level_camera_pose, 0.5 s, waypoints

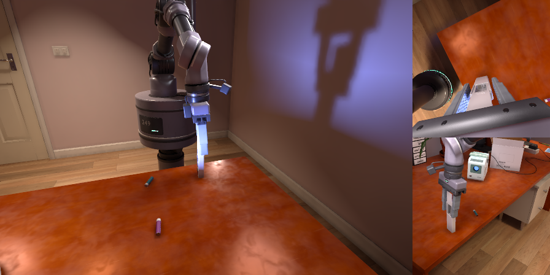R -7 274 596, 9 100 1, 13 0 -99, 52. Camera 1126, 0 38 93, 100 -1 0
R498568399509600501513500401052

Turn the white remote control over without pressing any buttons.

R499567399448585493513500401052
